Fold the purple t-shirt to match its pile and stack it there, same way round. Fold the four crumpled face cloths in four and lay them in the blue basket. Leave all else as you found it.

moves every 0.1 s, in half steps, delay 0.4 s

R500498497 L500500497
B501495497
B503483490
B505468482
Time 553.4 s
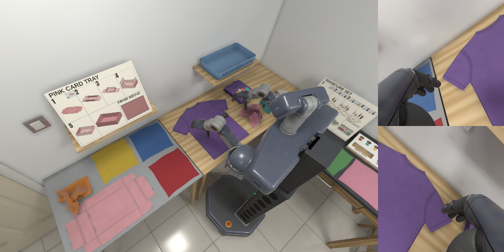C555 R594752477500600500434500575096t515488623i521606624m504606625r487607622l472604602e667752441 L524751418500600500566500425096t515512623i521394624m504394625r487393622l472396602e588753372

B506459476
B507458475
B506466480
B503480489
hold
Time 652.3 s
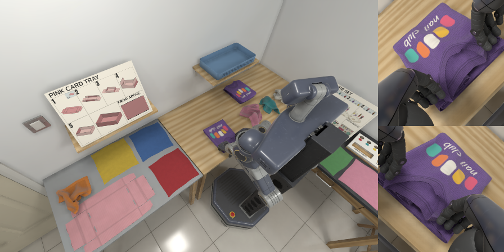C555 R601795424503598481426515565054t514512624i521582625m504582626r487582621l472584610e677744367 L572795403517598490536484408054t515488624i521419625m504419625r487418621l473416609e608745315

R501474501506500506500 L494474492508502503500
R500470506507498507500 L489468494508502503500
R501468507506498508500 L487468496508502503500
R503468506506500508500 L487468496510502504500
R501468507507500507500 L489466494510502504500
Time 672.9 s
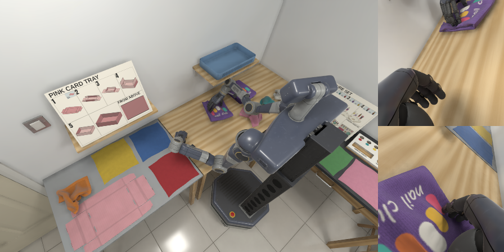C555 R562800509499600499418498443096t516492623i521606624m504607625r488607622l472604602e612742459 L496786420504598517477518404053t515487624i521419626m504419625r487418621l473417609e552766368

hold
hold
Rm501499500
hold
hold
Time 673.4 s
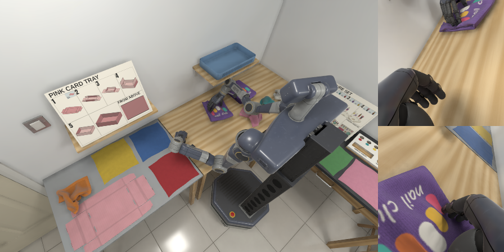C555 R562800509499600499418498443096t516492623i521605624m504606625r488607622l472604602e612742459 L496786420504598517477518404053t515487624i521419626m504419625r487418621l473417609e552766368

Ri500501500
Rm500499500
Ri501501500
hold
hold
Ri500501500
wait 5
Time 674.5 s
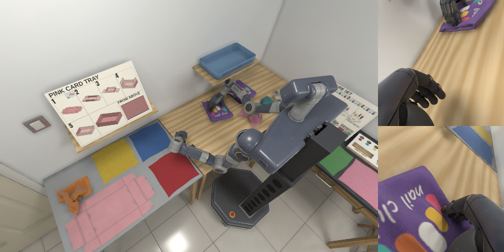C555 R562800509499600499418498443096t516492623i521606624m504606625r488607622l472604602e612742459 L496786420504598517477518404053t515487624i521419626m504419625r487418621l473417609e552766368

hold
Ri499499500
hold
Rm499500500
hold
Ri501500500
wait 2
Rm500499501
Ri500499500m501499501
Ri500498501
Ri500497501
hold
Ri500499501m500499500
hold
Ri500501500
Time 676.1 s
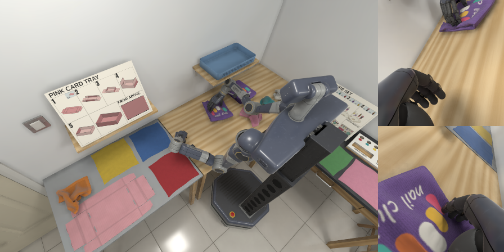C555 R562800509499600499418498443096t516492623i521606624m504606626r488607622l472604602e612742459 L496786420504598517477518404053t515487624i521419626m504419625r487418621l473417609e552766368

hold
Ri500501499
Rm500500499
hold
Ri499500500
Ri500500501
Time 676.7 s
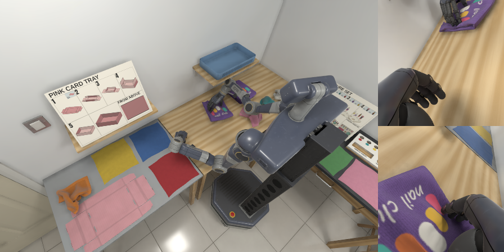C555 R562800509499600499418498443096t516492623i521605624m504606626r488607622l472604602e612742459 L496786420504598517477518404053t515487624i521419626m504419625r487418621l473417609e552766368

hold
Rm500499501
hold
hold
hold
hold
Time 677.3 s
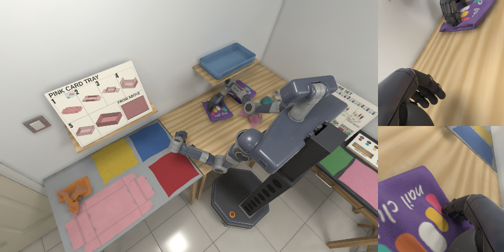C555 R562800509499600499418498443096t516492623i521605624m504607625r488607622l472604602e612742459 L496786420504598517477518404053t515487624i521419626m504419625r487418621l473417609e552766368

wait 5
Ri500501499
hold
hold
hold
Ri500500501
hold
Rm500499501
hold
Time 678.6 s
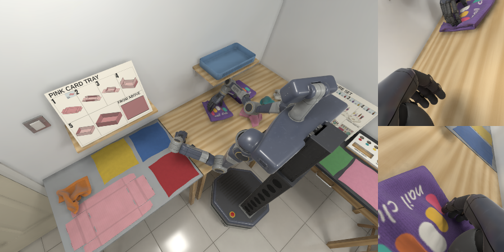C555 R562800509499600499418498443096t516492623i521606623m504607625r488607622l472604602e612742459 L496786420504598517477518404053t515487624i521419626m504419625r487418621l473417609e552766368

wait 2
Rm500499500
hold
R504500499500496500500m500499499
R504500499500486500500
R503500497500480500500
R503500497501478501500m501499500
R504500496500478500500
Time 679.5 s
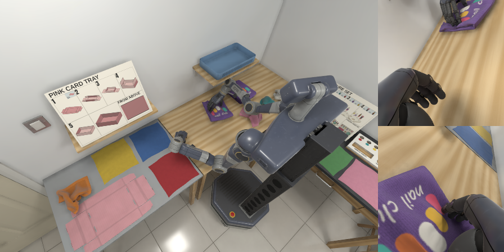C555 R562800509499600499418498442096t516492623i521606624m504606626r488607622l472604602e613741459 L496786420504598517477518404053t515487624i521419626m504419625r487418621l473417609e552766368

R504500496500480500500
R504500496500480500500
R504500496500478500500i500499500
R503498497500482500500
hold
